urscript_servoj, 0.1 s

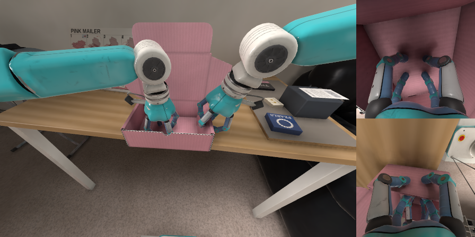R joints 68 40 -84 104 61 -57 -52, 437 -75 794, 19 28 -94, -72 69 6, 27, tips 0 -23 118, 24 0 118, 0 17 116, -15 0 116. L joints 53 21 -63 89 49 -88 -76, 438 60 758, 12 -2 -99, 83 55 9, 45, tips 0 28 123, 29 0 124, 0 -30 123, -27 0 123. Torso joints 433. Base. Head 2 40. Camera 161 2 1036, 77 3 -64, 4 -100 0
servoj([1.1829, 0.6990, -1.4619, 1.8177, 1.0715, -0.9967, -0.9080]) # right
rq_move(201) # right
set_thumb([0.000, -0.023, 0.118]) # right
set_index([0.024, 0.000, 0.118]) # right
set_middle([0.000, 0.017, 0.116]) # right
set_ring([-0.015, 0.000, 0.116]) # right
servoj([0.9201, 0.3701, -1.0997, 1.5572, 0.8517, -1.5394, -1.3307]) # left
rq_move(165) # left
set_thumb([0.000, 0.028, 0.123]) # left
set_index([0.029, 0.000, 0.124]) # left
set_middle([0.000, -0.030, 0.123]) # left
set_ring([-0.027, 0.000, 0.123]) # left
set_torso([0.433])
set_base([0.000, 0.000, 0.0000])
set_head([0.0356, 0.6945])

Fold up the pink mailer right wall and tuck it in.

servoj([1.1921, 0.6681, -1.4746, 1.8007, 1.0465, -1.0283, -0.8793]) # right
rq_move(121) # right
set_thumb([0.000, -0.042, 0.124]) # right
set_index([0.042, 0.000, 0.123]) # right
set_middle([0.000, 0.041, 0.123]) # right
set_ring([-0.042, 0.000, 0.124]) # right
servoj([0.9057, 0.3694, -1.1119, 1.5521, 0.8396, -1.5242, -1.3282]) # left
rq_move(146) # left
set_index([0.038, 0.000, 0.126]) # left
set_middle([0.000, -0.039, 0.126]) # left
